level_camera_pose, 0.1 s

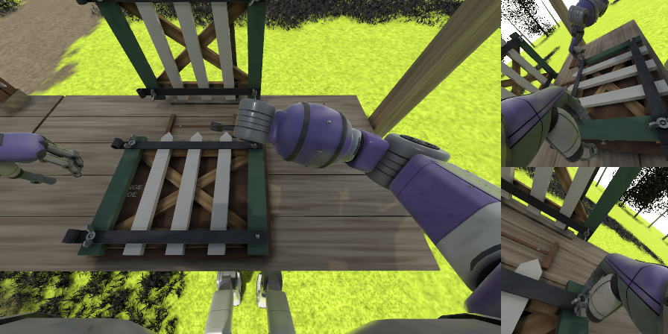R 17 421 334, 0 100 2, 24 -2 97, 6, tips 15 33 124, 16 63 125, 6 45 62, -10 43 55. L -429 339 173, 0 100 0, -87 0 -50, 36, tips 15 -21 124, 24 -72 126, 6 -72 125, -10 -40 66. Base. Head 0 60. Camera 1330, 0 87 50, 100 0 0
R504605334500600502524498597006t500500500i500500500m500500500r500500500 L393585293500600500413500450036t500500500i500500500m500500500r500500500 B500500500 E500500

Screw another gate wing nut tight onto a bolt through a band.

R504605334500600501524499597000t504510497i501490497 Li500499500r500499499 E500499
